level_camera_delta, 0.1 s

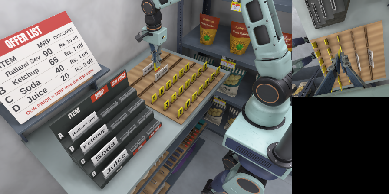R -6 603 837, 0 100 0, -76 0 65, 4. Base. Camera 847, -7 70 71, 100 10 0

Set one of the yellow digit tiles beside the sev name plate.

R465491458500500500496 B500500500
